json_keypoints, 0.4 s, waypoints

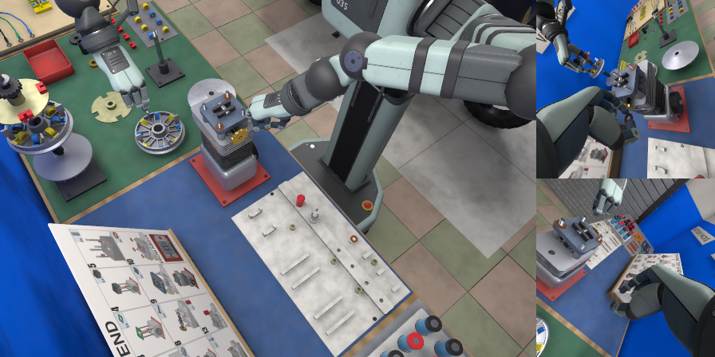R 614 -78 295, -1 0 -100, 0 100 0, 11, tips 13 23 105, 13 56 106, 5 37 63, -8 33 56. L 429 89 251, 0 0 -100, -67 74 -1, 6, tips 15 -26 91, 15 -51 91, 5 -38 54, -8 -36 48. Base. Camera 723 452 880, -31 -37 -88, -80 59 4
{"right": {"points": [615.0, -77.0, 414.7, 614.4, -92.8, 294.8, 614.3, -62.3, 294.7], "thumb": [12.8, 23.0, 104.5], "index": [12.6, 55.7, 105.8], "middle": [5.3, 36.6, 62.7], "ring": [-8.4, 33.4, 55.9]}, "left": {"points": [428.7, 89.4, 371.5, 420.7, 98.5, 251.4, 438.0, 79.2, 251.5], "thumb": [14.5, -25.6, 90.6], "index": [15.4, -50.6, 91.4], "middle": [5.3, -37.7, 54.0], "ring": [-8.4, -35.5, 48.1]}, "base": [0.0, 0.0, 0.000]}

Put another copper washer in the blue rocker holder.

{"right": {"points": [615.2, -77.6, 414.9, 614.5, -93.3, 294.9, 614.4, -62.9, 294.8], "thumb": [12.9, 22.7, 104.9], "index": [12.4, 55.8, 105.8], "middle": [5.3, 37.4, 62.2], "ring": [-8.4, 33.4, 55.3]}, "left": {"points": [466.2, 31.4, 404.7, 458.1, 34.4, 284.6, 476.9, 27.6, 284.8], "thumb": [14.4, -29.6, 89.1], "index": [15.5, -47.0, 89.8], "middle": [5.3, -37.8, 54.0], "ring": [-8.4, -35.6, 48.1]}, "base": [0.0, -0.2, 0.000]}
